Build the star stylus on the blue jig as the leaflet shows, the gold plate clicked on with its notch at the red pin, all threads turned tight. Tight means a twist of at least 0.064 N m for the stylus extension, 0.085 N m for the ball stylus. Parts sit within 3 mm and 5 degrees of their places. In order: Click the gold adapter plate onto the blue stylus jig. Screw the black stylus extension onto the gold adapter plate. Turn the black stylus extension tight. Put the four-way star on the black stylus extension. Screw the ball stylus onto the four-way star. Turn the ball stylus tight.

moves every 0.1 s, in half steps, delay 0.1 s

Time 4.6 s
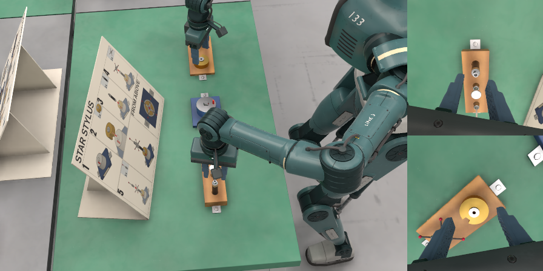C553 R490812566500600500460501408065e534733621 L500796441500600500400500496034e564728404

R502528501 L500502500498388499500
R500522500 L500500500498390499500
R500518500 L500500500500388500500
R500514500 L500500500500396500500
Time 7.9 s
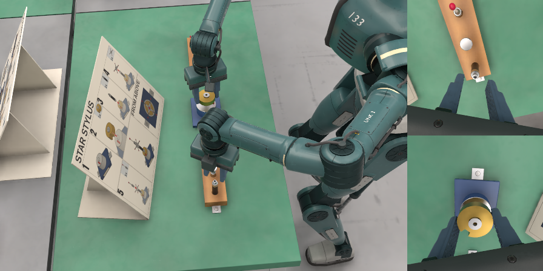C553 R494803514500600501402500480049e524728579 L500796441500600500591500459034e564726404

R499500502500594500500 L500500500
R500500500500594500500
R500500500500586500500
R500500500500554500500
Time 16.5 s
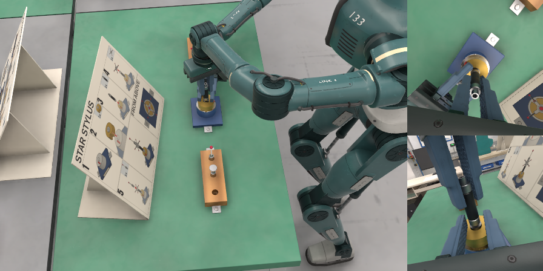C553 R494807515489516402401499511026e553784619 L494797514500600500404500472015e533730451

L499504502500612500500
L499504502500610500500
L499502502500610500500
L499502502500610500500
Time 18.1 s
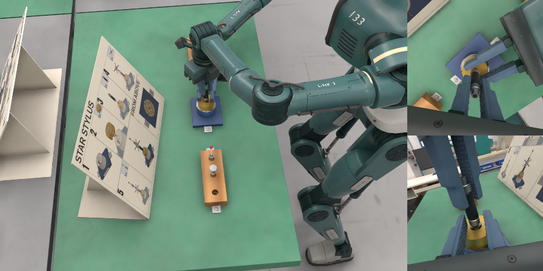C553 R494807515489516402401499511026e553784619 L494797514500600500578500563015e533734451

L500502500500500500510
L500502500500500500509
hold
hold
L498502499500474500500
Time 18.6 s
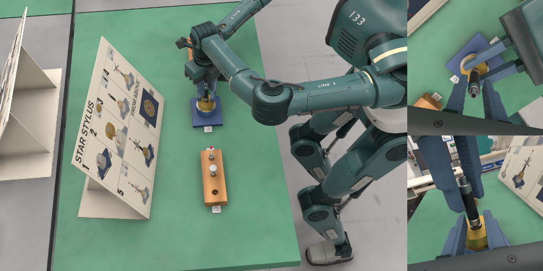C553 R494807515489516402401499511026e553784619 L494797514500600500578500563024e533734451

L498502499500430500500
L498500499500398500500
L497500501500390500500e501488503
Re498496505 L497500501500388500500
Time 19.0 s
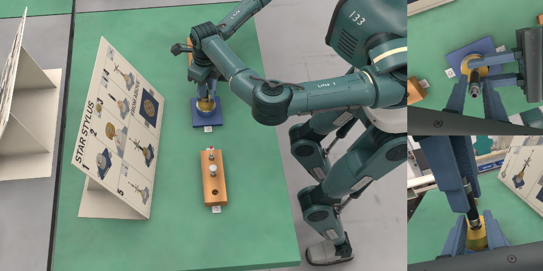C553 R494807515489516402401499511026e553784619 L494797514500600500534500594024e533733451

L498500499501388498500
L498500499503388499500
L500506500500388500500
L498502499500390500500
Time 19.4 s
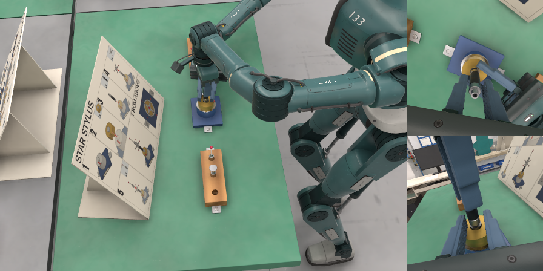C553 R494807515489516402401499511026e552783619 L494797514500600500452500588024e533731451

L498500499500390500500
L498500499500390500500
L499502502500388500500
L499502502500388500500
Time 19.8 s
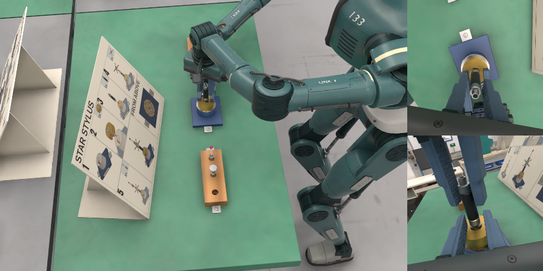C553 R494807515489516402401499511026e552783619 L494797514500600500403500524024e533730452

L498500499500388500500
L498500499500388500500
L498500499502388501500
L500502500500390500500
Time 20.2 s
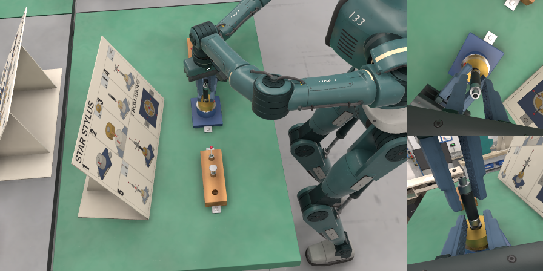C553 R494807515489516402401499511026e552783619 L494797514499600500424500435024e533729451

L498502499501388498500
L497502501501388498500
L498500499500388500500
L500500500500390500500
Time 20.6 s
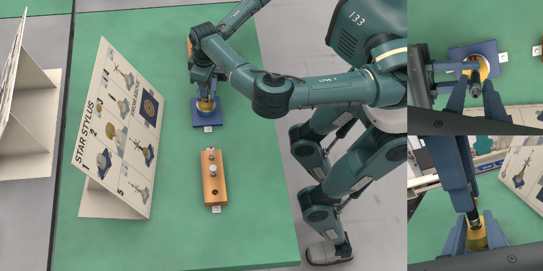C553 R494807515489516402401499511026e552783619 L494797514500600500487500401024e533728452

L500502500500390500500
L498502499500388500500
L498502499500388500500
L500500500501390498500e499486506
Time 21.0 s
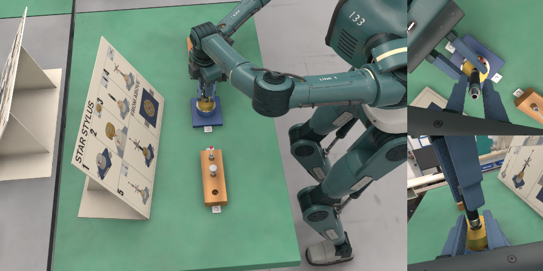C553 R494807515489516402401499511026e552783619 L494797514499600500564501423024e533727452

L499500502501388498500
L497502501500412500500
L498502499500458500500
hold
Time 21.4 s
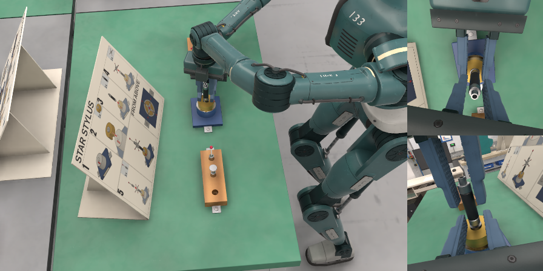C553 R494807515489516402401499511026e553783619 L494797515499600500599501484024e533725453

hold
L498502499500500500488
hold
hold
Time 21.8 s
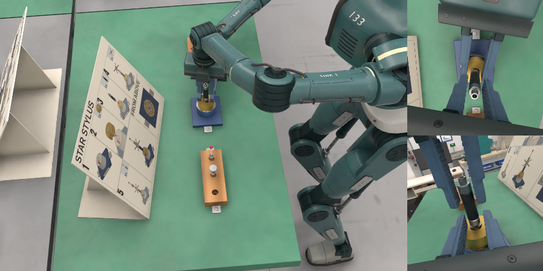C553 R494807515489516402401499511026e553783619 L494797514499600501599501484016e533725452

hold
L500502500498526499500
L500502500498570499496
L500502500500600500500
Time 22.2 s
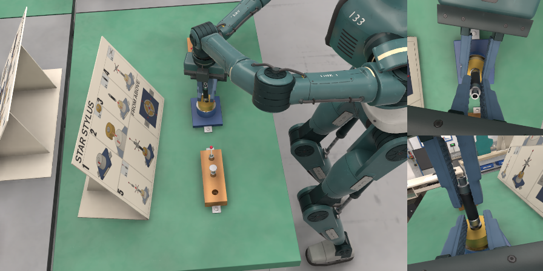C553 R494807515489516402401499511026e553783619 L494797514499600500592501461015e533726453

L500502500500608500500
L500502500500610500500
L500502500500608500500
L500502500500608500500
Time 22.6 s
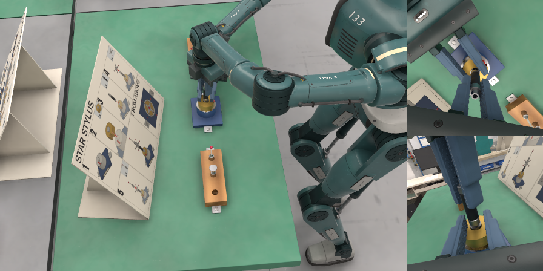C553 R494807515489516402401499511026e553783619 L494797514499600500544501410015e533728452

L500502500500610500500
L500502500500610500500
L500502500500610500500
L500502500500610500500
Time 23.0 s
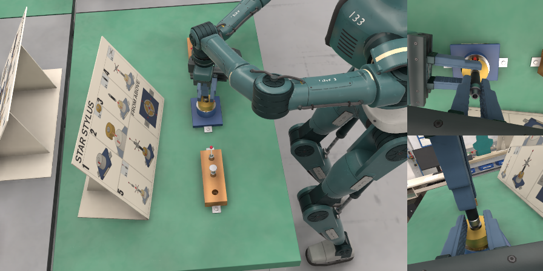C553 R494807515489516402401499511026e553783619 L494797514500600500465500406015e533730451

L500502500500610500500e499500502
L499502502500610500500
L499502502500610500500
L499502502500608500500
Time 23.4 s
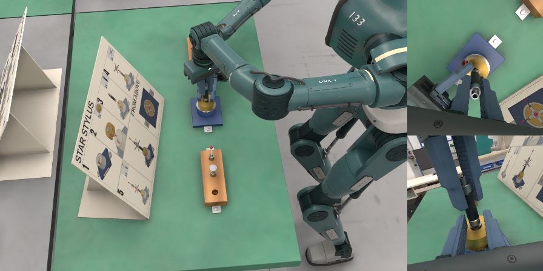C553 R494807515489516402401499511026e552783619 L494797514500600500407500463015e533730451

L500502500500608500500
L500502500500610500500
L499502502500610500500
L499502502500610500500
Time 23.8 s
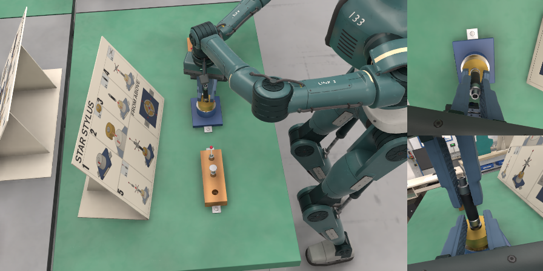C553 R494807515489516402401499511026e552783619 L494797514500600500409500542015e533732451

L499502502500610500500
L499502502500610500500
L499502502500608500500
L500502500500610500500
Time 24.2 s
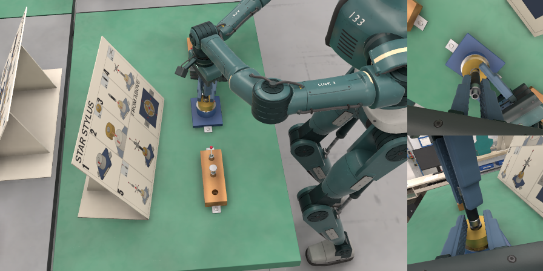C553 R494807515489516402401499511026e552783619 L494797514500600500469500595015e533733451

L500502500500610500500e502496496
L499502502500610500500
L499502502500610500500
L499502502500586500510
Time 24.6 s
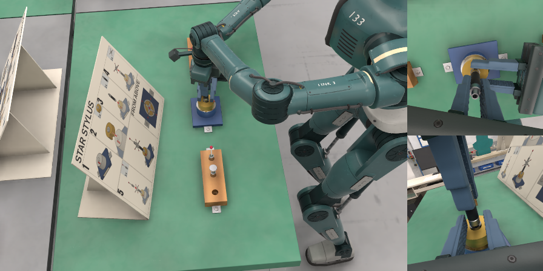C553 R494807515489516402401499511026e553783619 L494797514499600500549501587015e533733451

L500502500500540500509
L498502499500510500500
hold
hold
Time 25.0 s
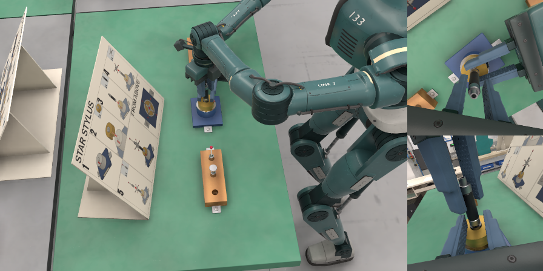C553 R494807515489516402401499511026e553783619 L494797514499600500572501570024e533733451

hold
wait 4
L497502501501454498500
L497502501501408498500
L498502499500390500500
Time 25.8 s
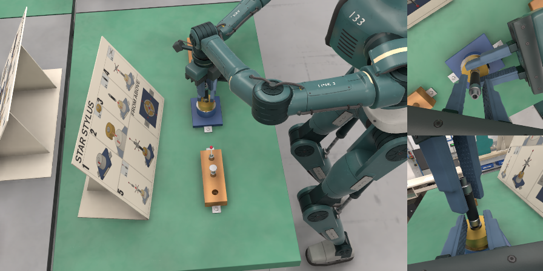C553 R494807515489516402401499511026e553783619 L494797514500600500553500585024e533734451

L498500499500388500500
L498500499500388500500
L498500499500388500500
L500502500500388500500e499492502
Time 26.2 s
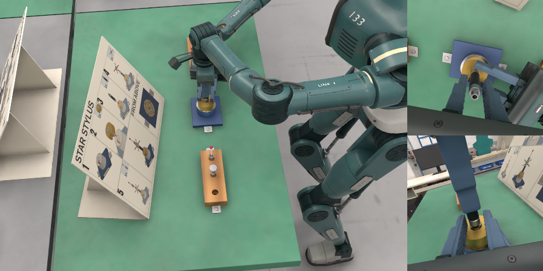C553 R494807515489516402401499511026e553783619 L494797514500600500473500596024e533733451

L500502500500388500500
L498502499500388500500
L498502499502388501500
L497500501502390501500
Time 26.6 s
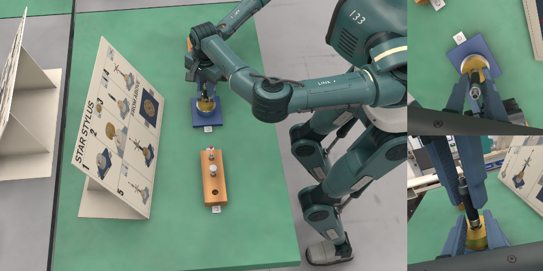C553 R494807515489516402401499511026e553783619 L494797514500600500410500545024e533732451

L498500499501388498500e501488503
L500502500501388498500
L497500501500388500500
L498500499500390500500
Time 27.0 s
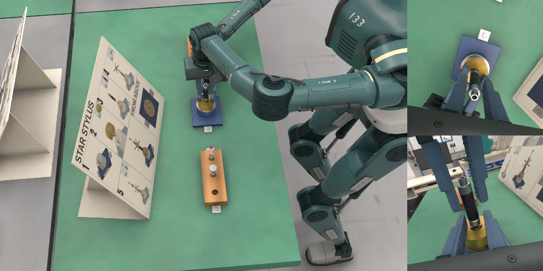C553 R494807515489516402401499511026e552784620 L494797514500600500407500463024e533730451

L500502500500390500500
L500502500500388500500
L498502499501388498500
L498502499501390498500
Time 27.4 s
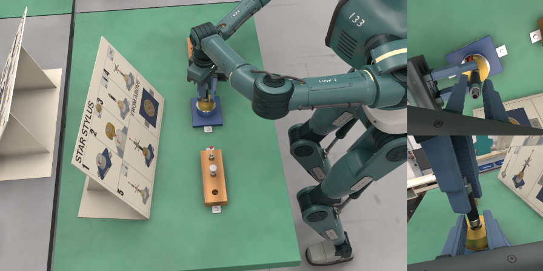C553 R494807515489516402401499511026e552784620 L494797514499600500465500406024e533729452

L497500501500388500500
L499500502500388500500
L500500500500388500500
L498502499500388500500
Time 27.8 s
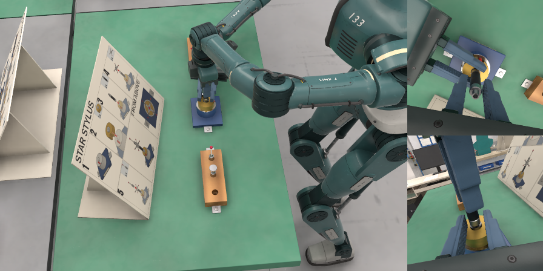C553 R494807515489516402401499511026e552784620 L494797514499600501546501411024e533728452

L498502499501388498500
L498502499501388498500
L498502499500396500500
L499500502500436500500
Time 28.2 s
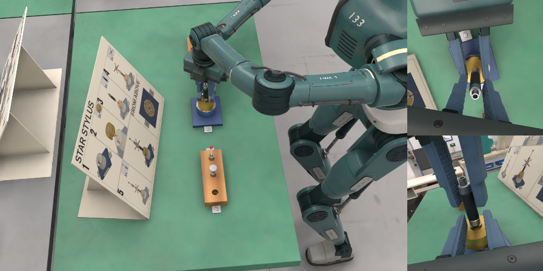C553 R494807515489516402401499511026e552784620 L494797514499600500597501474024e533726452

hold
hold
L498502499500500500488
hold
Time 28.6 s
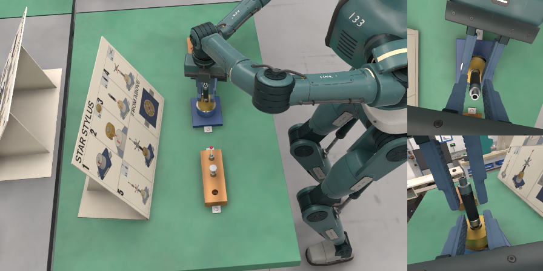C553 R494807515489516402401499511026e552784619 L494797514499600500600501493020e533726453

hold
hold
L498502499499508497500
L498502499498546499496
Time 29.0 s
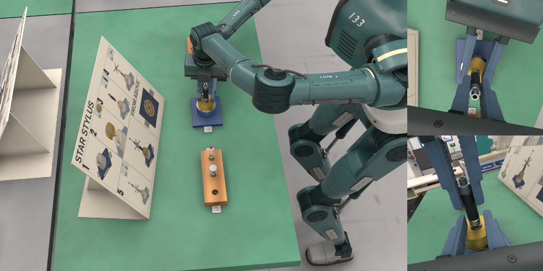C553 R494807515489516402401499511026e552784620 L494797514500600500600500491015e533726453

L498502499500588500500e501498498
L498502499500608500500
L498502499500612500500
L498502499500610500500
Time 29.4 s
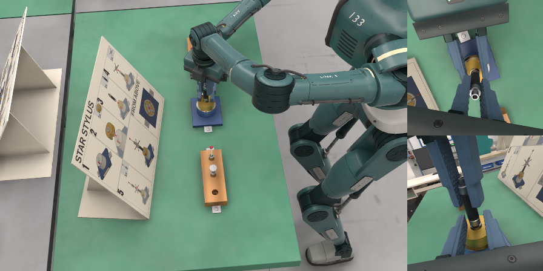C553 R494807515489516402401499511026e552784619 L494797514500600500575500434015e533727452

L498502499500610500500
L498502499500612500500
L498502499500612500500
L497502501500612500500
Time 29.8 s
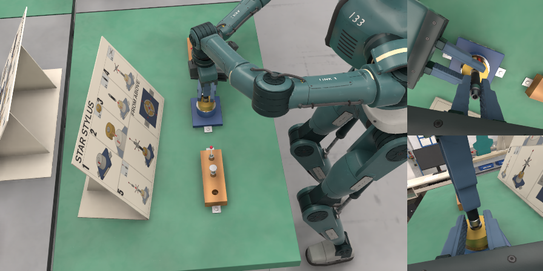C553 R494807515489516402401499511026e552784619 L494797514500600500502500400015e533729452

L497502501500612500500
L497502501502612501500
L497502501502612501500
L497502501500612500500
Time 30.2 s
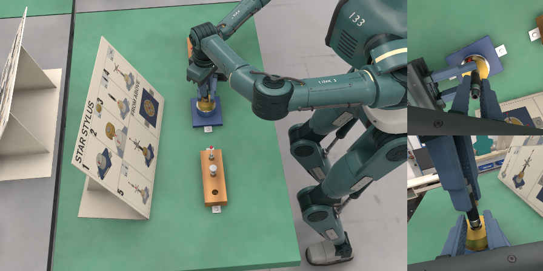C553 R494807515489516402401499511026e552784619 L494797514500600500427500432015e533731451

L497502501500610500500e500500500
L497502501502612501500
L497502501502612501500
L497502501500612500500
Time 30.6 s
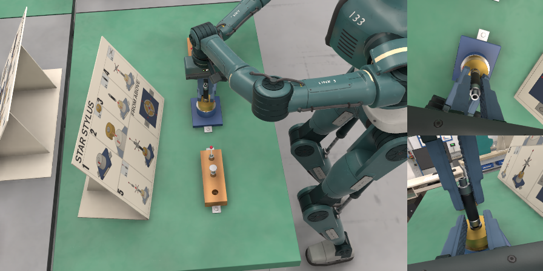C553 R494807515489516402401499511026e553783619 L494797514500600500402500519015e533732451

L497502501500612500500
L497502501500612500500
L499502502500612500500
L499502502500612500500
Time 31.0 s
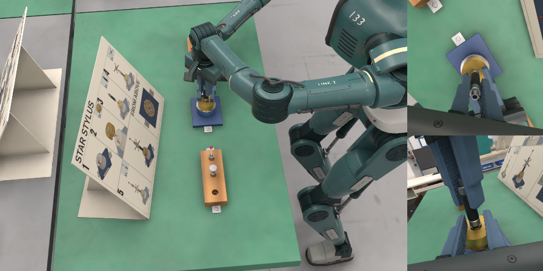C553 R494807515489516402401499511026e553783619 L494797514500600500440500580015e533733451

L499502502500612500500
L500502500500612500500
L498502499500610500500
L498502499500612500500
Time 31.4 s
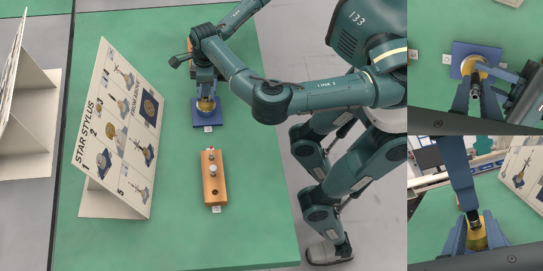C553 R494807515489516402401499511026e553783619 L494797514500600500519500598015e533734451

L498502499500604500510
L498502499500564500509
L498502499500522500500
L500502500500504500500
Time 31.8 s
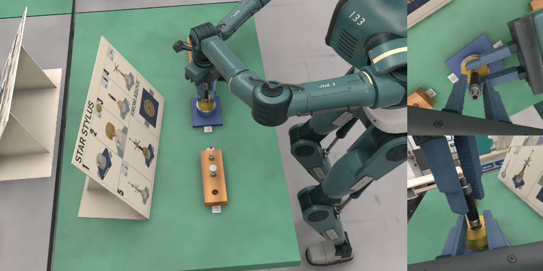C553 R494807515489516402401499511026e553783619 L494798514500600500571500570024e533735451

hold
hold
L497500501
hold
hold
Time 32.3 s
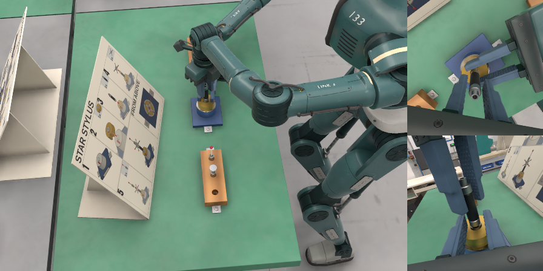C553 R494807515489516402401499511026e553783619 L494798514500600500572500570024e533735451

L498502499500454500500e499494502
L498502499500406500500
L498500499500390500500
L498500499500388500500
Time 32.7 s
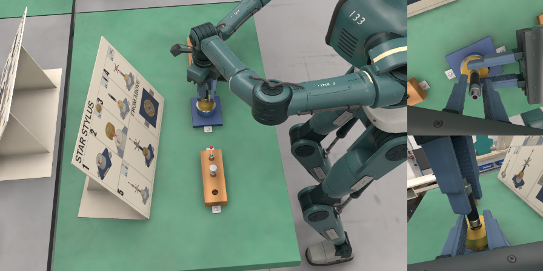C553 R494807515489516402401499511026e553783619 L494798514499600500535500594024e533734451

L498500499501388498500
L500502500501390498500e499494502
L500502500500388500500
L497502501500388500500
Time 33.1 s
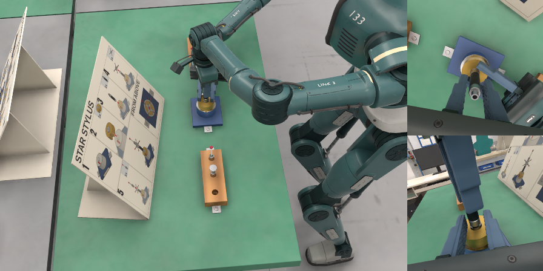C553 R494807515489516402401499511026e553783619 L494798514500600500454500589024e532733451

L498502499500388500500
L498502499500388500500
L498500499500388500500e502490501
L498500499500388500500
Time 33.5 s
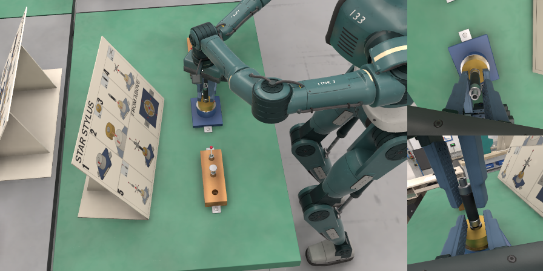C553 R494807515489516402401499511026e553783619 L494798514500600500403500525024e533732451

L499500502500388500500
L499500502500390500500
L500502500500390500500
L498502499500388500500
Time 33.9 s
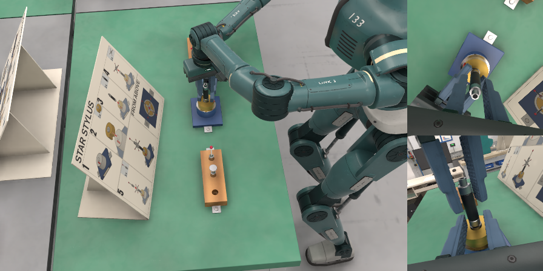C553 R494807515489516402401499511026e552784620 L494798514500600500416500445024e533731452

L498502499500388500500
L498502499500388500500
L498500499500388500500
L500500500500388500500
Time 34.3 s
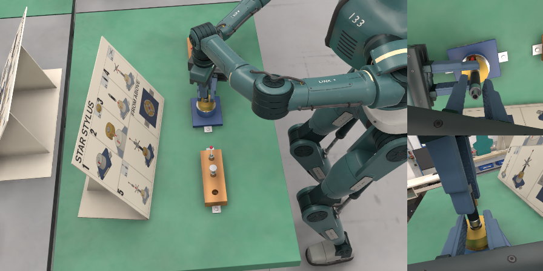C553 R494807515489516402401499511026e552784620 L494798514500600500485500401024e533730452

L500502500500388500500
L497502501500388500500e501486503
L497502501500388500500
L498500499500390500500
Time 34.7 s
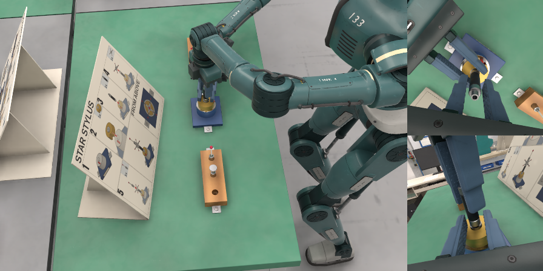C553 R494807515489516402401499511026e552783619 L494798514499600500571500430024e533727453

L499502497501388498500
L498502499500396500500
L497502501500436500500
L499500502500476500500
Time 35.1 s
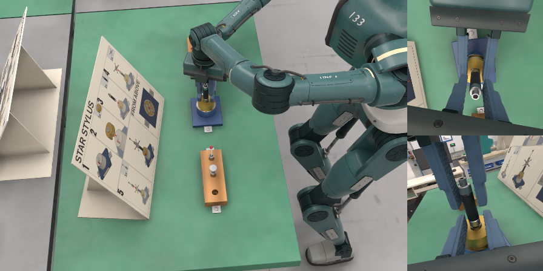C553 R494807515489516402401499511026e552784619 L494798514499600500599501489024e533726453

hold
L498500499500502500488
hold
hold
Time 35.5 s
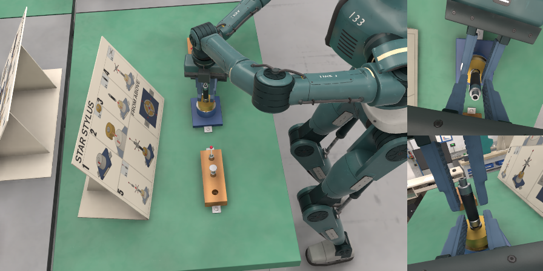C553 R494807515489516402401499511026e552784619 L494798514499600500600501493018e533726453

L498502499
L498502499500506500500
L498502499500546500496
L498502499500588500500
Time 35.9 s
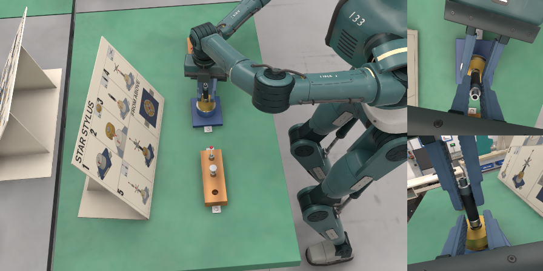C553 R494807515489516402401499511026e552784619 L494798514499600500599501487015e533726453

L498502499500606500500
L498502499500612500500
L498502499500612500500
L498502499500612500500
